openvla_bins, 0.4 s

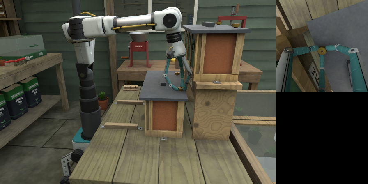R 188 -19 860, 21 90 37, -58 -19 79, 23, tips 0 -18 199, 16 10 199, -15 9 199. Base. Camera 500, -2 -93 -36

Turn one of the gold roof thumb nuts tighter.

128 128 128 128 133 129 48 128 149 119 103 113 114 152 113 114 128 128 128
